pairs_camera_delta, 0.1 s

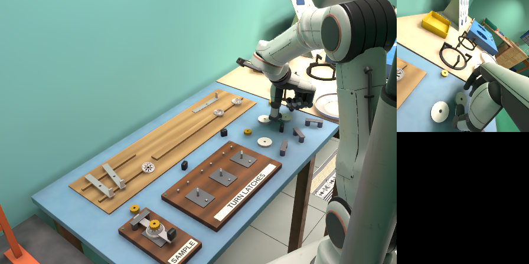R 282 -54 1321, 4 82 57, 72 -42 55, 28, tips 23 32 155, 23 101 157, 9 62 105, -14 57 94, -30 55 84. Base. Camera 736, -4 -82 -57

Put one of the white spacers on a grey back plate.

position x=-2 y=+5 z=+2 thumb thumb_x=+0 thumb_y=+0 thumb_z=+0 index index_x=+0 index_y=+0 index_z=+0 middle middle_x=+0 middle_y=+0 middle_z=+0 ring ring_x=+0 ring_y=+0 ring_z=+0 little little_x=+0 little_y=+1 little_z=-1
